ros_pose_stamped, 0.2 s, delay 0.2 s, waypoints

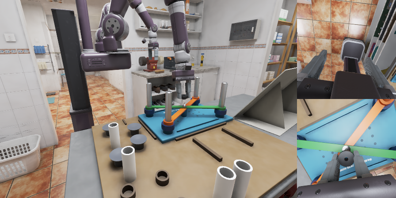R 318 -375 985, -4 -20 -98, -97 23 0, 35. L 438 181 1137, 0 0 -100, 0 -100 0, 94. Base. Camera -108 -884 1192, 40 86 -32, 90 -43 -2
right_pose: {position: {x: 0.3178, y: -0.3748, z: 0.9847}, orientation: {x: 0.619, y: -0.779, z: 0.066, w: 0.080}}
right_gripper: {position: 0.0351}
left_pose: {position: {x: 0.4384, y: 0.1809, z: 1.1366}, orientation: {x: 1.000, y: 0.000, z: -0.001, w: 0.000}}
left_gripper: {position: 0.0940}
base: {forward: 0.0000, left: 0.0000, turn_left: 0.000}

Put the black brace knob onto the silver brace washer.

right_pose: {position: {x: 0.3164, y: -0.3852, z: 0.9669}, orientation: {x: 0.616, y: -0.780, z: 0.066, w: 0.082}}
right_gripper: {position: 0.0252}
left_pose: {position: {x: 0.4383, y: 0.1797, z: 1.1368}, orientation: {x: 1.000, y: 0.000, z: 0.000, w: 0.000}}
base: {forward: -0.0001, left: 0.0001, turn_left: 0.000}
